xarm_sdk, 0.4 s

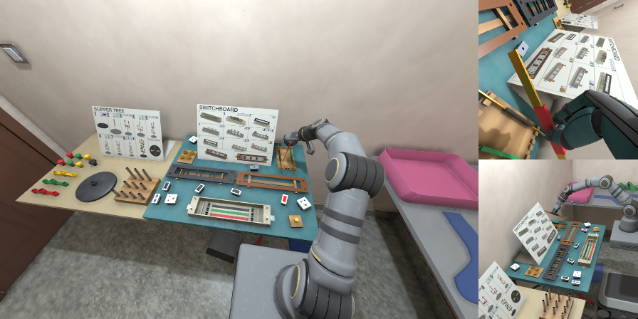R 651 -2 136, 41 -16 -90, 32 95 -3, 1, tips 13 32 104, 18 46 106, 3 47 105. Base. Head 8 48. Camera 19 169 688, 66 9 -74, 14 -99 0
arm.set_servo_cartesian([651.2, -1.6, 136.2, -178.2, 26.0, 162.1])
arm.set_gripper_position(15)
arm.move_thumb(12.7, 32.5, 104.4)
arm.move_index(17.6, 46.1, 105.6)
arm.move_middle(2.9, 46.9, 104.9)
base.move(0.0, 0.0, 0.0)
head.move(8.1, 48.0)

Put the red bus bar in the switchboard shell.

arm.set_servo_cartesian([568.2, 44.5, 198.1, -175.5, 25.8, 129.1])
arm.set_gripper_position(0)
arm.move_thumb(13.9, 45.1, 99.4)
arm.move_index(17.0, 37.6, 102.4)
arm.move_middle(3.3, 43.3, 103.2)
